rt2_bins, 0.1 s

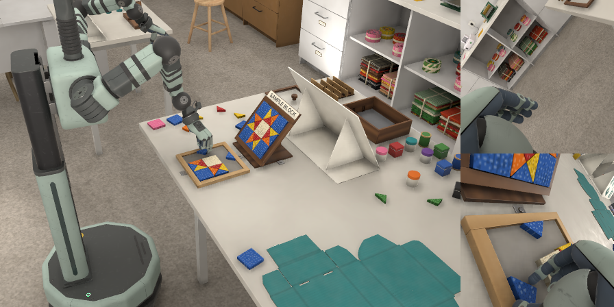R 454 -195 876, 1 1 -100, 47 -88 0, 13, tips 12 22 104, 13 57 106, 5 37 56, -8 35 49. L 441 400 1050, -1 0 -100, -99 -17 1, 81, tips 13 10 103, 18 -89 104, 3 -89 105, -11 -90 102. Base. Camera 3 -1663 1929, 29 77 -57, 94 -35 0

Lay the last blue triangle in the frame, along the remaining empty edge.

0 128 128 128 128 128 128 173 128 128 128 128 128 128 128 128 128 128 128 129 128 128 128 128 128 128 0 128 128 128 128 128 128 128 128 128 128 128 128 128 128 128
